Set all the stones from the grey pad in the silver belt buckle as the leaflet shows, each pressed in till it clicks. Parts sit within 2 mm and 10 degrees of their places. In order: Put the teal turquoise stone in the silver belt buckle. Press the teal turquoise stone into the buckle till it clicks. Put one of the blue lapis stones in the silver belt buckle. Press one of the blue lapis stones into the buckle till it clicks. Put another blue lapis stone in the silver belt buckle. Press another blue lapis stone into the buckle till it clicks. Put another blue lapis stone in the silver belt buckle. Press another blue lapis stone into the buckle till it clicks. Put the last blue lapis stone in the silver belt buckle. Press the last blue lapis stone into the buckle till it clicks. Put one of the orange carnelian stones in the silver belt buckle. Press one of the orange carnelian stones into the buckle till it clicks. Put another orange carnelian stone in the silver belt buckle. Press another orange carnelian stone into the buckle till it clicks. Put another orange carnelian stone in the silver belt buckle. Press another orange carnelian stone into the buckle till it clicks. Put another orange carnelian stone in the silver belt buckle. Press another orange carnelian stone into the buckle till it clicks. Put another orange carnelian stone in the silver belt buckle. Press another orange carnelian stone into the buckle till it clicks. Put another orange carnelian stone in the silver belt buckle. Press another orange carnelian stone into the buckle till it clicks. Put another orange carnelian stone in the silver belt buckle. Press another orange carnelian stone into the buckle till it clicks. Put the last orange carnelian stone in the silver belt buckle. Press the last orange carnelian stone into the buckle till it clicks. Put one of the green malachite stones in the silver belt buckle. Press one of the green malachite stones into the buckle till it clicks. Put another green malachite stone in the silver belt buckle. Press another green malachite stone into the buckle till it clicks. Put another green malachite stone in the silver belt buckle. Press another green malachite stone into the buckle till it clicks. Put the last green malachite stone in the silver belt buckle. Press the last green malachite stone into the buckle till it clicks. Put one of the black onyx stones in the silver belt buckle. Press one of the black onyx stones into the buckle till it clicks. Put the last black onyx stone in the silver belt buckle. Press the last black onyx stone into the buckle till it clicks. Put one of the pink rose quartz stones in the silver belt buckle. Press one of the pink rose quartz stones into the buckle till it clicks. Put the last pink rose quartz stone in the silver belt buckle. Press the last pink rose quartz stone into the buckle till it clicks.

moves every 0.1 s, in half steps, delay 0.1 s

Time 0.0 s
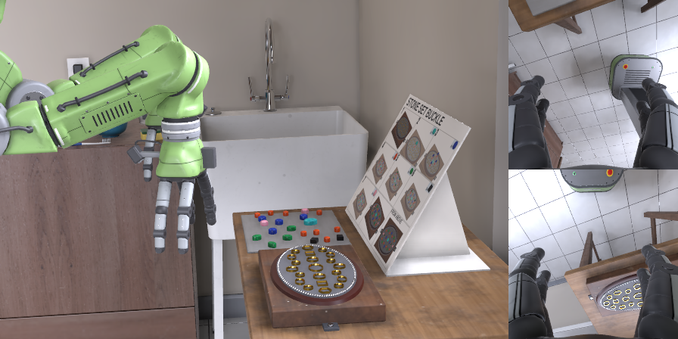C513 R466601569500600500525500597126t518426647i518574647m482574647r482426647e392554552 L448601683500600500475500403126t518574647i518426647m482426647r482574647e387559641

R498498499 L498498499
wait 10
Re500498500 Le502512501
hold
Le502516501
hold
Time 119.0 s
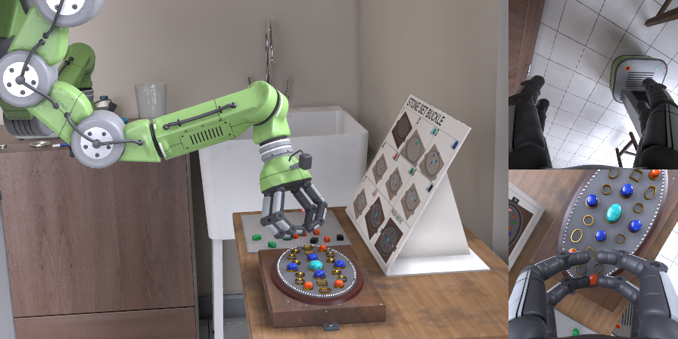C513 R513621612524591465417500444006t518489631i518511630m482512631r482488631e422575631 L384616791500600500547500412126t518574647i518426647m482426647r482574647e368576720

hold
Rm500494497
hold
R497500500r500507497
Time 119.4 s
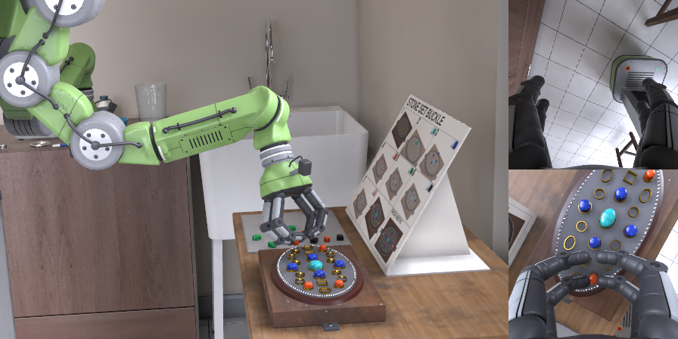C513 R514622610523590464416500445006t518489631i518511630m482512631r482488631e423575631 L384616791500600500547500412126t518574647i518426647m482426647r482574647e368576720

R497508497
R497516497
R498518499m500494496
R500514500
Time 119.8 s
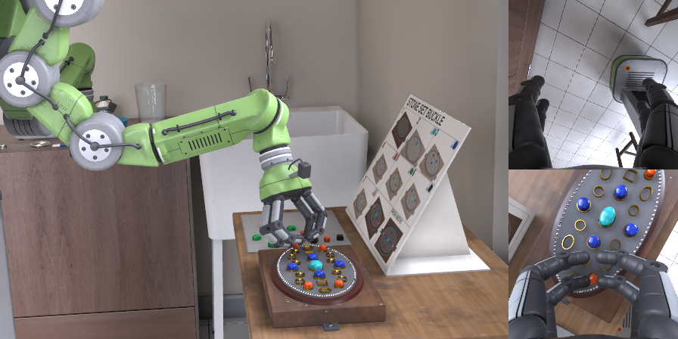C513 R513624610523590464416500445006t518489631i518511630m482512631r482488631e422576631 L384616791500600500547500412126t518574647i518426647m482426647r482574647e368576720

hold
Rm500493497
hold
hold
Rt500494500i500506500m500499497r500500498
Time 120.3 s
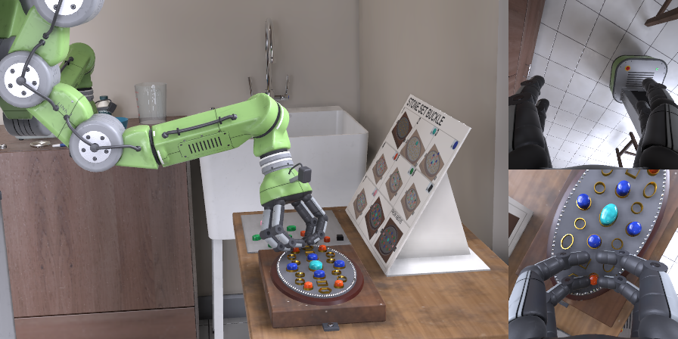C513 R514625610524590464416500445006t518489631i518511630m482512630r482488630e422576631 L384616791500600500547500412126t518574647i518426647m482426647r482574647e368576720

Rt500492500i500508500m500502498r500497498
Rm500503498r500496499
Rm500504499r500496500
R498500499m500504501r500496501
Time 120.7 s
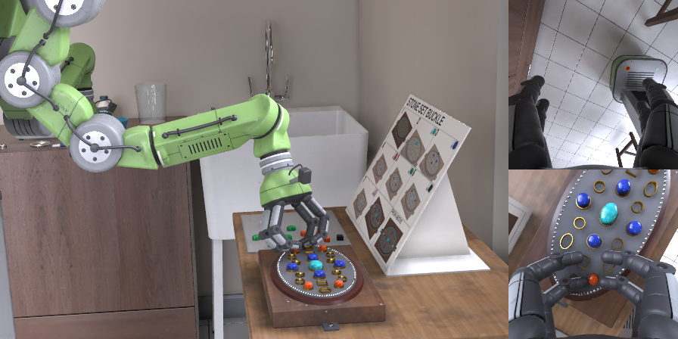C513 R513626610523591464416500445021t518481631i518518631m482515628r482485629e422576631 L384616791500600500547500412126t518574647i518426647m482426647r482574647e368576720

Rm500504502r500496501
hold
R498498499r500498501
R498494499m500501501r500498502
R498488499
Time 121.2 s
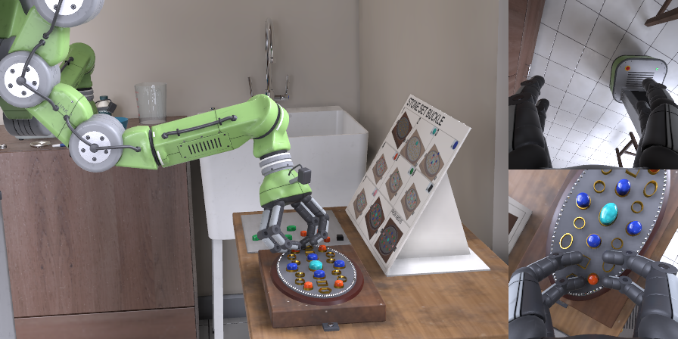C513 R513626610523590464416500445021t518481631i518519631m482519630r482482630e422576631 L384616791500600500547500412126t518574647i518426647m482426647r482574647e368576720

R500484500
R500482500
R498486499r500500499
R498492499r500501499
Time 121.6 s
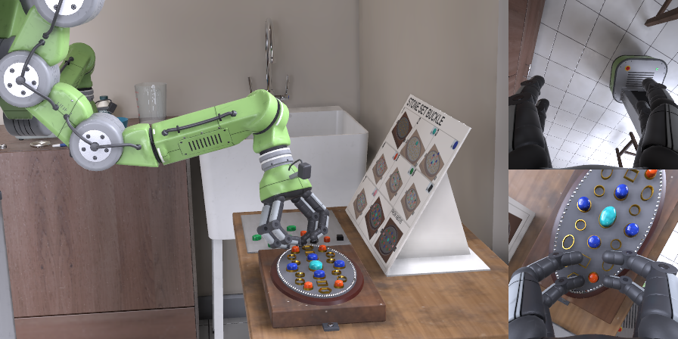C513 R514623610524590464416500445021t518481631i518519631m482519631r482480631e422575631 L384616791500600500547500412126t518574647i518426647m482426647r482574647e368576720

hold
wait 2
Rt500505500i500495500m500495500r500505500
R500500497
Rt500504500i500495500m500495500r500505500
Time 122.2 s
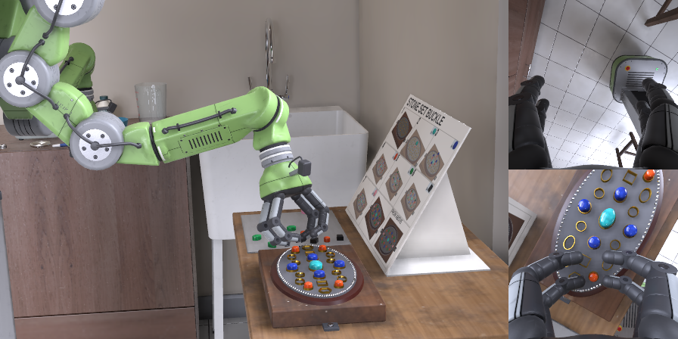C513 R513622610523590464416500445017t518483631i518517631m482517631r482483630e422575631 L384616791500600500547500412126t518574647i518426647m482426647r482574647e368576720

Rt500503500i500495500m500495500r500505500
R498500499t500503500i500495500m500495500r500505500
Rt500503500i500495500m500495500r500505500
R498502499t500504500i500495500m500495500r500505500
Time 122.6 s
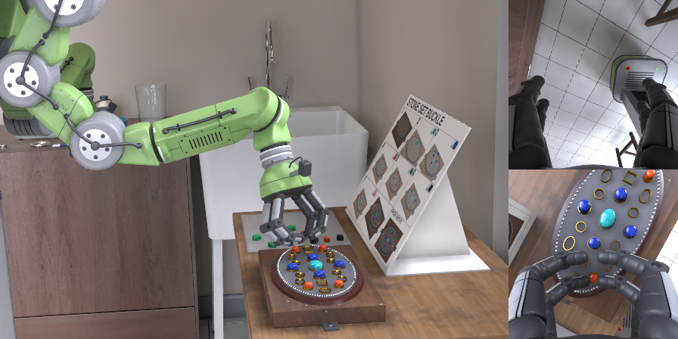C513 R514622610523590464416500445006t518488631i518511631m482511631r482489631e422575631 L384616791500600500547500412126t518574647i518426647m482426647r482574647e368576720

Rt500504500i500495500m500495500r500505500
R500510497t500504500i500495500m500495500r500505500
R501518496t500504500i500497500
R502526494t500500499i500499499m500498499r500501499
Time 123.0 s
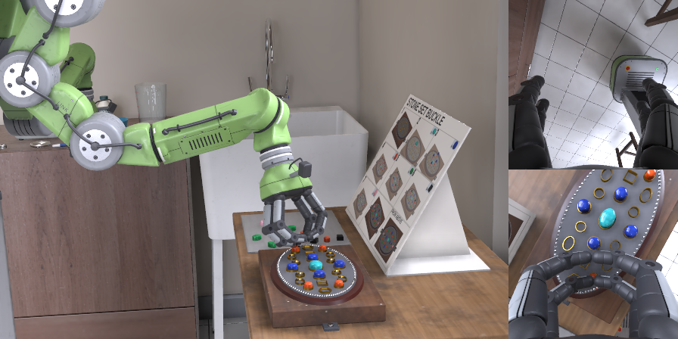C513 R514623610524590464416500445000t518492631i518506631m482507631r482494630e423576631 L384616791500600500547500412126t518574647i518426647m482426647r482574647e368576720

R503534493t500502498i500496497m500495498r500504498
R503532493r500504499
Ri500496498r500504501
hold
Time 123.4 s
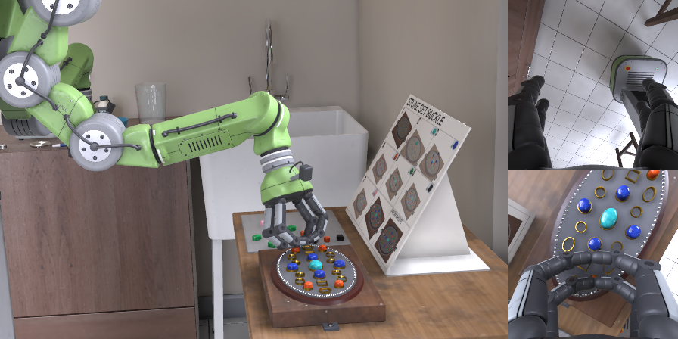C513 R514624610524591465417501445000t518492630i518505630m482508627r482494627e423576631 L383616792500600500547500412126t518574647i518426647m482426647r482574647e368576719

hold
R500510497r500503502
R499494504t500499499i500501499m500498502r500499502
R497480529t500493500i500508500m500506502r500492502
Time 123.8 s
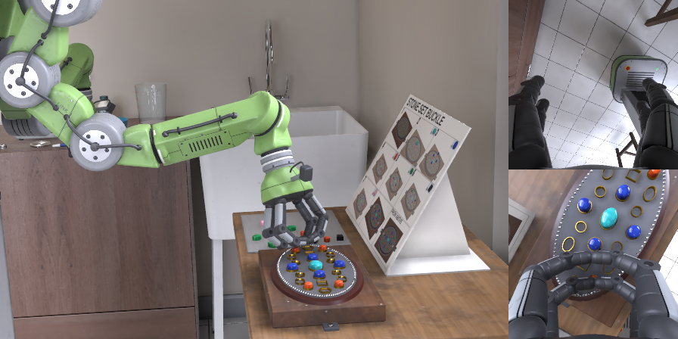C513 R514624610523591465416501445000t518492630i518505630m482507629r482495629e423576631 L384616792500600500547500412126t518574647i518426647m482426647r482574647e368576719

R495470557t500490502i500513500m500510501r500488501
R490474585t500491501m500510501r500489501
R486486600
R485494607
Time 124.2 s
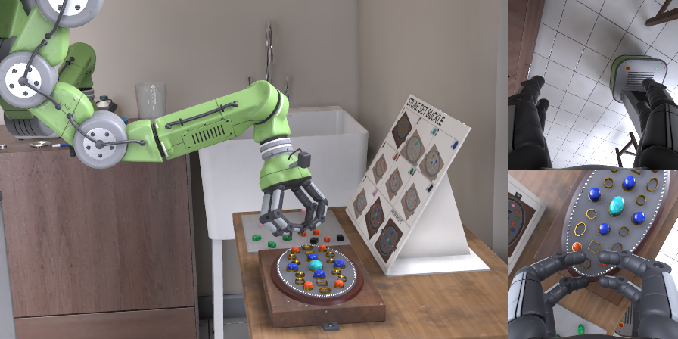C513 R513620623524590464416500445018t518482631i518516630m482516631r482483630e423574632 L384616791500600500547500412126t518574647i518426647m482426647r482574647e368576720

R487498608502500501500
R488500606
R490502605
R488500606
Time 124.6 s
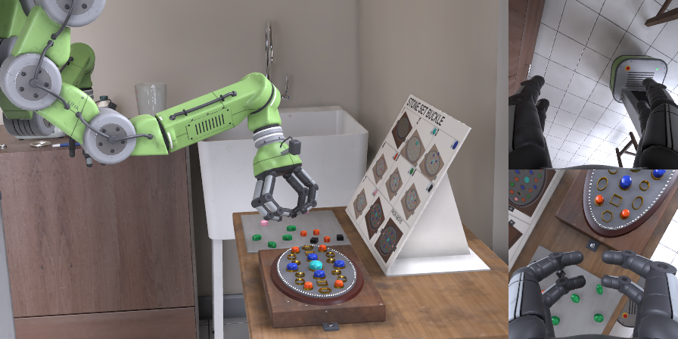C513 R511619645524590464416500445021t518481631i518518630m482518631r482482631e427573637 L384616791500600500547500412126t518574647i518426647m482426647r482574647e368576720

R488500606
R487498608
R487498608
R487500605
